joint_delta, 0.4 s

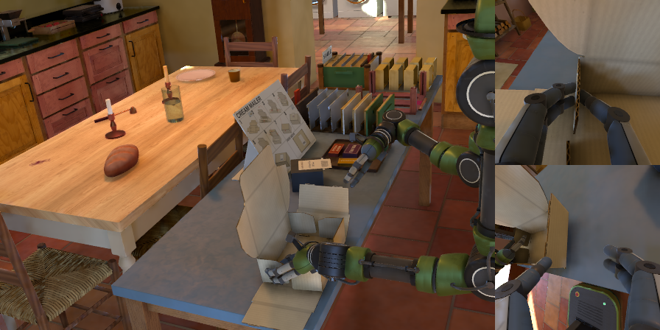R joints 36 1 99 81 -111 67, 494 -278 126, 49 51 -70, 14 -84 -52, 77, tips 0 -48 146, 12 46 147, -12 46 147. L joints -5 -9 95 59 -43 43, 589 126 43, 85 1 -52, 1 -100 -1, 0, tips 0 6 146, 12 -8 147, -12 -8 147. Torso joints 625. Base. Camera 49 1240 915, 42 -81 -41, -90 -42 -11

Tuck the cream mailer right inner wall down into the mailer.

R419664214503501432488t500505500i500494500m500494500 L500499490512504484500t500485492i500513495m500514493 B500500500
